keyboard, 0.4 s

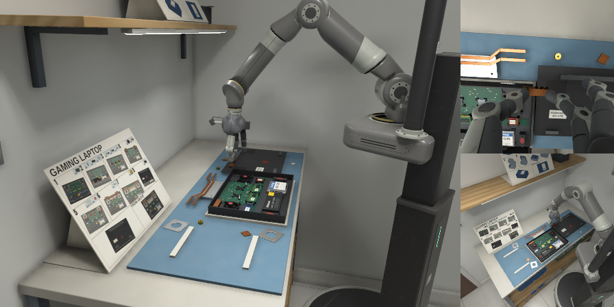R 21 497 1450, -2 100 1, 23 -1 97, 31, tips 0 -28 176, 30 94 176, 0 26 178, -30 96 176. Base. Camera 593, 1 32 95, 100 -2 0

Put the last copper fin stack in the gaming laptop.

> d5 f11 s57 e1 x15
